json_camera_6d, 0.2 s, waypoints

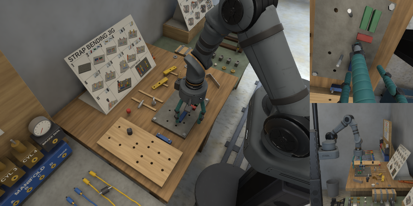R 144 57 854, 2 64 77, 90 -35 26, 90. Base. Camera 741, -2 -63 -77
{"arm": {"position": [0.144, 0.057, 0.854], "rotation": [-0.433, -0.687, 0.583, 0.901, -0.346, 0.261], "gripper": 0.090}, "base": [0.000, 0.000, 0.000]}

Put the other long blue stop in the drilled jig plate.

{"arm": {"position": [0.141, 0.018, 0.803], "rotation": [-0.442, -0.685, 0.579, 0.897, -0.355, 0.265], "gripper": 0.090}, "base": [0.000, 0.000, 0.000]}
